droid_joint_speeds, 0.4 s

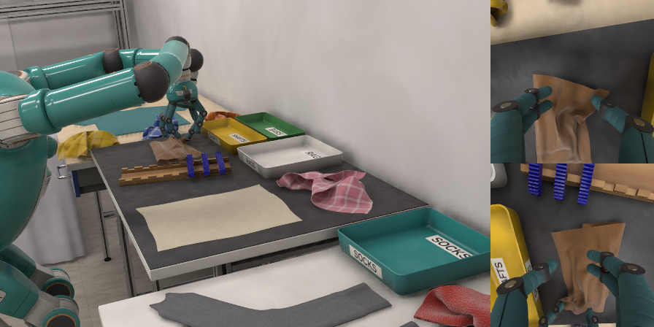R joints 125 54 -73 92 100 -96 -111, 539 -84 74, 1 0 -100, -100 3 -1, 43, tips 0 -31 145, 12 30 147, -12 30 147. L joints 123 42 -80 68 110 -103 -133, 548 79 28, -30 4 -95, 95 -12 -30, 58, tips 0 38 145, 12 -38 146, -12 -38 146. Torso joints 327. Base. Camera 115 -1749 498, 32 90 -30, 93 -36 -8

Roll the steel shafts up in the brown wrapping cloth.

[0.00, 0.00, 0.00, 0.00, 0.00, 0.00, 0.00, 0.65, 0.000, 0.000, 0.000, 0.000, 0.000, 0.000, 0.000, 0.000, 0.000, 0.01, -0.08, 0.00, -0.20, -0.03, -0.04, -0.11, 0.50, 0.000, 0.003, -0.001, 0.000, 0.000, 0.000, 0.000, 0.000, 0.000, 0.000, 0.000, 0.000, 0.000]
